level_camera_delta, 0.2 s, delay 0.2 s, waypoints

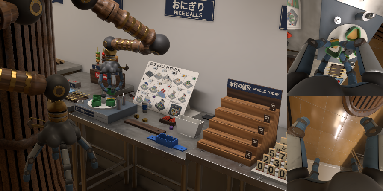R -262 642 1115, 0 100 0, 92 0 39, 195, tips 0 -110 179, 109 0 179, 0 109 179, -109 0 179. L -192 737 2260, 1 100 -1, 30 -1 -95, 48, tips 0 33 178, 33 0 179, 0 -34 179, -33 0 178. Base. Camera 883, 0 33 95, 100 -1 0

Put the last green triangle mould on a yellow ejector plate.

R500501499500500500500t500500500m500500500r500500500 L497528503501500500486t500493497i488498495m500513495r511500495 B500500500
